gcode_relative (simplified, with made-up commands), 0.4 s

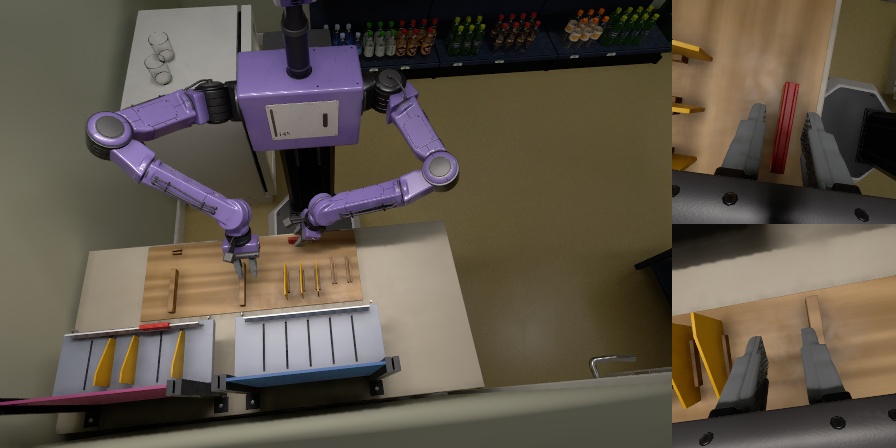R 493 -202 136, 50 0 -87, 1 -100 0, 31. L 360 -50 55, 0 -42 -91, -100 -1 0, 33. Base. Camera 859 11 1205, -42 5 -90, 10 100 1

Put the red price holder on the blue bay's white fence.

T2 G91 G1 X-0.8 Y0.1 Z-0.4 A0.0 B0.0 C0.0 S7.3
